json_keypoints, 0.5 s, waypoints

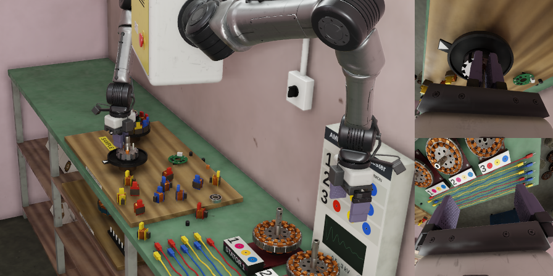R 301 -447 1135, 0 0 -100, 0 -100 0, 94. L -84 448 902, 0 0 -100, 84 55 0, 10. Base. Camera -350 -1648 1893, 24 88 -42, 97 -24 4
{"right": {"points": [301.3, -446.8, 1254.6, 301.2, -389.8, 1134.6, 301.3, -503.8, 1134.6]}, "left": {"points": [-84.4, 447.5, 1022.0, -71.9, 455.8, 902.0, -96.7, 439.5, 902.0]}, "base": [0.0, 0.0, 0.000]}

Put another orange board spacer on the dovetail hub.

{"right": {"points": [301.3, -446.8, 1254.6, 301.3, -389.7, 1134.6, 301.3, -503.7, 1134.6]}, "left": {"points": [-84.1, 447.3, 1018.6, -65.4, 459.7, 898.6, -102.9, 435.4, 898.6]}}
